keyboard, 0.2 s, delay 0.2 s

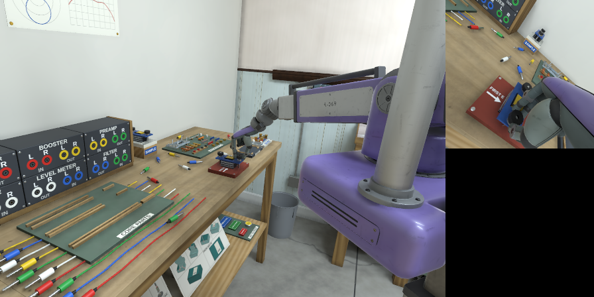R 89 396 1095, 0 100 -1, -90 1 44, 17, tips 14 31 122, 23 64 123, 6 61 123, -8 29 64, -17 31 56. Base. Camera 466, 2 32 95, 100 -5 0

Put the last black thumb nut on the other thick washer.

> s1 e20 x15
